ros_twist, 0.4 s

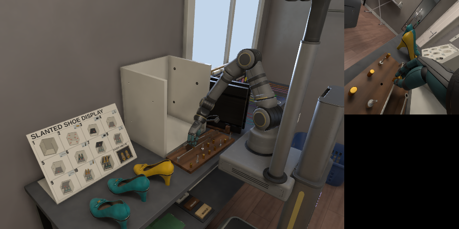R 356 117 77, -8 8 -99, 9 99 7, 4, tips 13 30 104, 20 47 105, 5 47 106. Base. Camera -232 986 773, 58 -68 -45, -76 -65 2

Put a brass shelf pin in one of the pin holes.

twist: {linear: {x: 0.125, y: 0.024, z: 0.027}, angular: {x: 0.41, y: 0.41, z: -0.43}}
gripper: {position: 0.000}
thumb: {thumb_x: 0.000, thumb_y: 0.003, thumb_z: -0.001}
index: {index_x: 0.000, index_y: 0.000, index_z: 0.000}
middle: {middle_x: -0.001, middle_y: -0.002, middle_z: -0.003}
cmd_vel: {linear: {x: 0.000, y: 0.000}, angular: {z: 0.000}}
